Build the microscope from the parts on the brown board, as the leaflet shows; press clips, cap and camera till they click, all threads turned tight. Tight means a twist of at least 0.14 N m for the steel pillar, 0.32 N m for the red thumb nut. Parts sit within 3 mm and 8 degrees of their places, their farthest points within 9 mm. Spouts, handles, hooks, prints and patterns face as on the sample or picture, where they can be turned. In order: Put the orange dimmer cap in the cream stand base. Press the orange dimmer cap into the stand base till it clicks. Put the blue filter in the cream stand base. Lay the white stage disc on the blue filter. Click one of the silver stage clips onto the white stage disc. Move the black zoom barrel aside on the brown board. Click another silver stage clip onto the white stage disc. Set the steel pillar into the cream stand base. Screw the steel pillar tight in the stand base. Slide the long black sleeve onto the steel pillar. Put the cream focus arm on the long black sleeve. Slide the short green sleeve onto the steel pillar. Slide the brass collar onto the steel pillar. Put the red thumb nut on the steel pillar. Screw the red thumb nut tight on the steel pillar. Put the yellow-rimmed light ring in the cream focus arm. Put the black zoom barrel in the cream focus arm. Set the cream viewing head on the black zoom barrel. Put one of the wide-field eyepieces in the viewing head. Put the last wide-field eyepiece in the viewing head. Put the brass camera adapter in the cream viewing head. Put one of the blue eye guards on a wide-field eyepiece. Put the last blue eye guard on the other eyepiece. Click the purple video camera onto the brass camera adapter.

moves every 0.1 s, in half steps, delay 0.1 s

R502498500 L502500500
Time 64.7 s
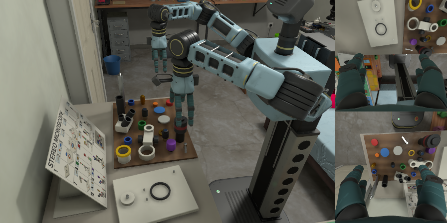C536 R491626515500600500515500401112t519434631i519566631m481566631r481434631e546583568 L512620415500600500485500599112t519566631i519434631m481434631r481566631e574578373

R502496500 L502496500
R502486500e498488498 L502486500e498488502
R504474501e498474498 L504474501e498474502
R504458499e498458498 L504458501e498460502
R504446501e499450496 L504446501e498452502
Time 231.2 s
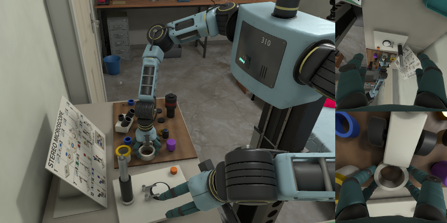C536 R479696444500600500598500521055t519465631i519536631m481535631r481466631e494591501 L516618335475584549411500454112t519566631i519434631m481434631r481566631e606563309

R501498503t500535487
R501492503
R502478501t500534488r500549476
R502458494500494500500
R506434485500482500500
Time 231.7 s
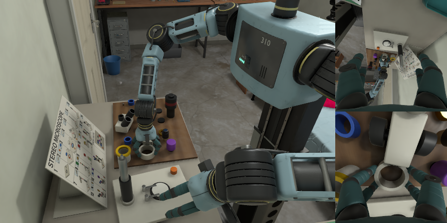C536 R479694444500600500598500521054t520466630i519536631m481535631r481467631e494590502 L516618335475584549411500454112t519566631i519434631m481434631r481566631e606563309

R511416470500464500500
R517402455502444501500e482450485
R522400442502428501500e482450474
R524402434503420499500e481452459
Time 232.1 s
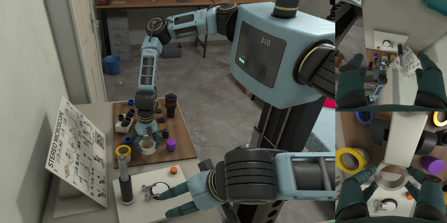C536 R481679438499600499588501547054t520466630i519536631m481535631r481467631e491583502 L516618335475584548411500454112t519566631i519434631m481434631r481566631e606563309

R523406432503418499500e484456456
R524406430503418499500e487460450
R524408430502418501500e489462449
R526408431502418501500e491462443
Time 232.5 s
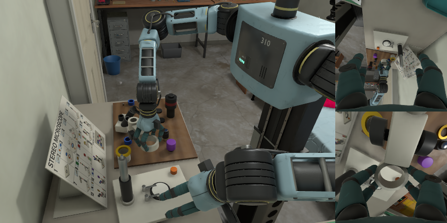C536 R485664426501600499556500583054t520466630i519536631m481535631r481467631e489575495 L516618335475584548411500454112t519566631i519434631m481434631r481566631e606563309

R525410433502418501500e493458444
R525408433502418501500
R525408433500418500500
R524408430499418502500
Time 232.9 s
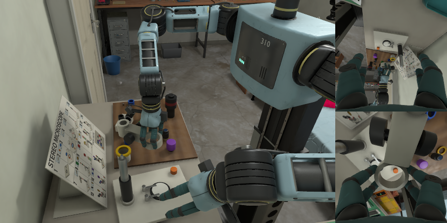C536 R489649414501600500511500599054t520466630i519536631m481535631r481467631e488569486 L516618335475584549411500454112t519566631i519434631m481434631r481566631e606564309

R523410432499418502500
R523412432499418502500
R524424436499426502500
R522446442499440502500
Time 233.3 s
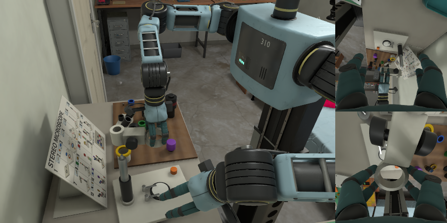C536 R493635402501600500464500593054t520466630i519536631m481535631r481467631e489564477 L516618335475584548411500454112t519566631i519434631m481434631r481566631e606564309

R518474458499460502500
R512500474499478502500
R506512489
Rt498533489i501448475m501449475r501549476
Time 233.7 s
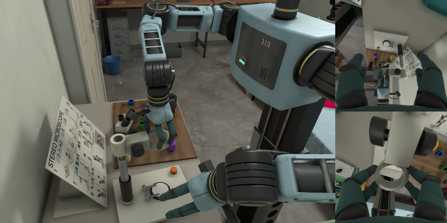C536 R495633395502600501448500585054t520466630i519536631m481535631r481467631e491564471 L516618335475584549411500454112t519566631i519434631m481434631r481566631e606564309

Ri501448475m501449475r501549476
R501498503499500504500i501448476m501449475r501549476
Ri501448475m501449475r501549476
Ri501448475m501449475r501549476
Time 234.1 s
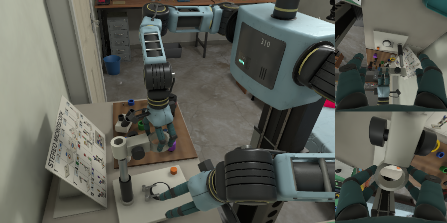C536 R495634395501600501448500585054t519466630i519536631m481535631r481467631e491564470 L516618335475584549411500454112t519566631i519434631m481434631r481566631e606564309

R503496503499500504500i501448475m501449475r501549476
Ri501448475m501449475r501549476
Ri502448475m501449475r502549476
R500496504i502448475m502449475r502549476
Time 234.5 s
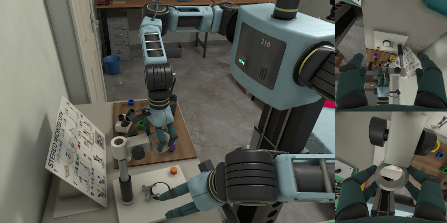C536 R495634395501600501448500585054t519466630i519536631m481535631r481467631e491564471 L516618335475584549411500454112t519566631i519434631m481434631r481566631e606564309

Ri502448475m502449475r502549476
Ri502448475m502449475r502549476
Ri502448475m502449475r502549476
R500496504i502448475m502449475r502549476
Ri502448475m502449475r502549476
Ri502448475m502449475r502549476
Ri502448475m502449475r502549476
Ri502448475m502449475r502549476
Ri502448475m502449475r502549476
R503496503i502448475m502449475r502549476
R503500503498500506500i502448475m502449475r502549476
R506504502i502448475m502449475r502549476
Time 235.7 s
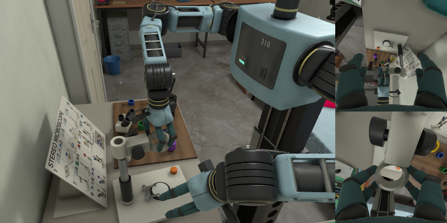C536 R495634396501600501448500585054t519466630i519536631m481535631r481467631e490564471 L516618335475584549411500454112t519566631i519434631m481434631r481566631e606564309

R506508502497502507500i502448475m502449475r502549476
R507510503i502448475m502449475r502549476
R506510502498502506500i502448475m502449475r502549476
R503510503i502448475m502449475r502549476
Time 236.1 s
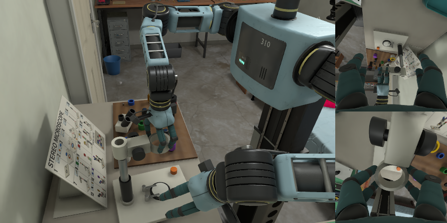C536 R495636396498600500448499586054t519466630i519536631m481535631r481467631e491565471 L516618335475584549411500454112t519566631i519434631m481434631r481566631e606564309

R501510503i502448475m502449475r502549476
R501510503i502448475m502449475r502549476
R503510503i502448475m502449475r502549476
R503510503i502448475m502449475r502549476
